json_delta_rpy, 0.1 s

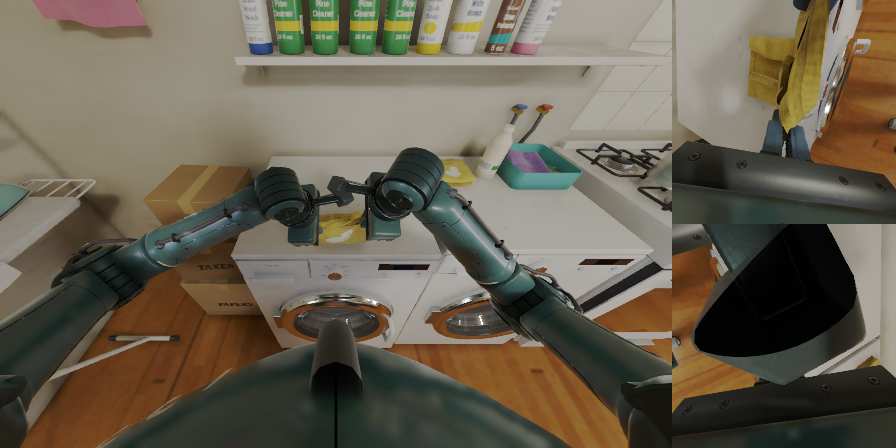R 455 -65 1024, 52 14 -84, 85 -1 52, 4. L 473 43 986, 50 -18 -85, -86 1 -51, 6. Base. Head 0 45. Camera 111 0 1359, 71 0 -71, 0 -100 0

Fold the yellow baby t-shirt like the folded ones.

{"right": {"grip": 0.01}, "left": {"position": {"x": 1.0, "y": 0.9, "z": 0.1}}}
